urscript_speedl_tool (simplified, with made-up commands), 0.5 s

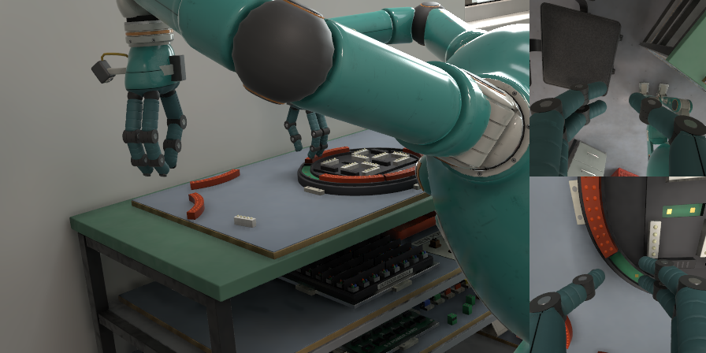R 56 382 1555, -5 100 5, 62 7 -78, 37, tips 0 -23 146, 12 31 150, -12 31 149. L -153 223 902, -2 100 -5, 35 5 94, 24, tips 0 21 145, 12 -20 146, -12 -20 146. Base. Camera 463, -2 27 96, 100 9 0

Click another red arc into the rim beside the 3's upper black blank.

right: speedl(in_tool([-0.173, -0.137, 0.015, -0.15, -0.01, 0.02]), a=5)
right: rq_move(200)
right: set_thumb([0.000, 0.000, 0.000])
right: set_index([0.000, -0.009, -0.004])
right: set_middle([0.000, -0.008, -0.003])
left: speedl(in_tool([0.000, 0.000, 0.000, 0.00, 0.00, 0.00]), a=5)
left: rq_move(208)
left: set_thumb([0.000, 0.000, 0.000])
left: set_index([0.000, 0.000, 0.000])
left: set_middle([0.000, 0.000, 0.000])
set_base([0.000, 0.000, 0.000])
